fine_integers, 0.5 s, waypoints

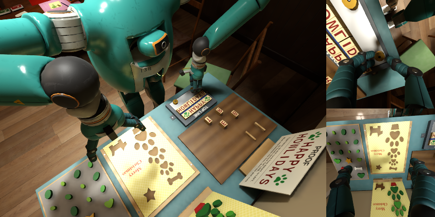R 371 -289 265, 0 0 -100, 0 100 0, 126, tips 0 -75 146, 12 74 147, -12 74 147. L 256 152 48, -1 0 -100, -88 47 0, 25, tips 0 22 146, 12 -21 146, -12 -20 147. Base. Camera 572 -279 664, -43 31 -85, 63 78 -3
37149,-28924,26486,-32,-31415,-20,12610,0,-7490,14558,1151,7365,14673,-1152,7365,14673,25630,15155,4809,16124,-26879,-17,2526,0,2185,14570,1152,-2064,14647,-1152,-2039,14674,0,0,0

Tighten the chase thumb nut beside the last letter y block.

37147,-28923,26512,-37,-31418,-18,12610,0,-7487,14560,1151,7360,14675,-1152,7360,14675,25703,14920,4811,27899,-14233,-22,2513,0,2126,14564,1151,-2039,14645,-1152,-2051,14668,-4,-10,0
